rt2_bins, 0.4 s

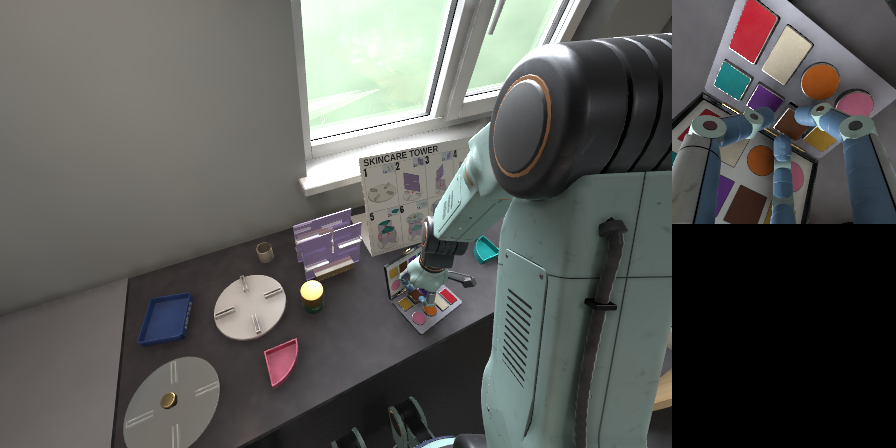R 308 -183 34, 8 -9 -99, -22 97 -11, 25, tips 0 -19 146, 18 10 146, -19 9 146. Base. Camera 54 176 669, 64 -29 -71, -41 -91 0

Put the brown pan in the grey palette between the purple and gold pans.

0 127 128 126 128 128 128 237 128 128 128 128 128 128 128 128 128 128 128 128
